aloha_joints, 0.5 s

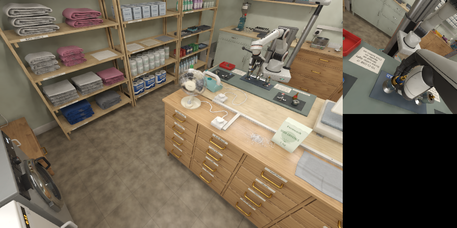R joints 28 38 63 -68 156 112, 512 -273 981, 0 -2 -100, -89 46 0, 22, tips 15 44 175, 35 85 177, 10 90 178, -14 61 79, -31 59 72. Torso joints 436. Base. Camera 2167 -427 1662, -69 -29 -66, -40 92 2
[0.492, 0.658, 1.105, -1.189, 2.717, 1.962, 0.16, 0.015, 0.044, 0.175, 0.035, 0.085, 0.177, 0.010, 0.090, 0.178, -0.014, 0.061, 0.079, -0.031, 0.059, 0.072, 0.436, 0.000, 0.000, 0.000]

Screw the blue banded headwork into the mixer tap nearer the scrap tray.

[0.494, 0.652, 1.111, -1.177, 2.707, 1.940, 0.18, 0.016, 0.043, 0.175, 0.035, 0.087, 0.177, 0.010, 0.091, 0.178, -0.014, 0.061, 0.079, -0.030, 0.059, 0.072, 0.436, 0.000, 0.000, 0.000]
